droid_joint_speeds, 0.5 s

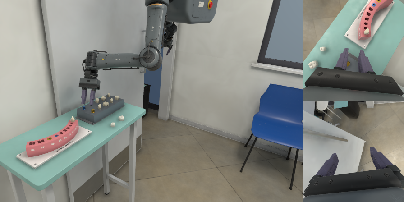R joints 85 35 -126 132 -84 -58 77, 360 -243 264, 51 -19 -84, -77 -54 -35, 94. L joints -21 18 32 98 -58 -94 -25, 198 561 126, -28 41 -87, 82 57 0, 32. Torso joints 695. Base. Camera -683 1121 618, 57 -70 -42, -76 -65 6

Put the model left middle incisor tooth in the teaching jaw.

[0.00, 0.00, 0.00, 0.00, 0.00, 0.00, 0.01, 0.00, -0.12, 0.00, -0.61, 0.35, 0.00, -0.14, 0.22, 0.66, 0.000, 0.000, 0.000, 0.000]
